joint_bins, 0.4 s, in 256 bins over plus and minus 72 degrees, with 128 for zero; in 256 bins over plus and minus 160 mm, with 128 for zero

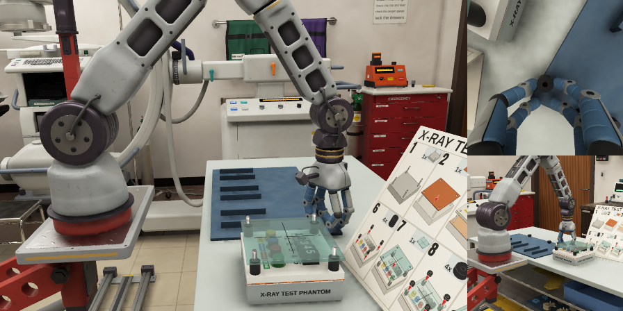R joints 0 37 112 0 31 -119, 792 4 26, 1 0 -100, -49 87 0, 23, tips 18 -19 147, 18 20 148, -18 14 147, -18 -16 147. Torso joints 425. Base. Camera 540 -774 405, 5 96 -26, 100 -6 -3

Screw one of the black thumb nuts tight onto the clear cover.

129 123 128 128 134 127 13 128 136 125 128 116 123 128 118 123 128 141 123 128 128 128 128
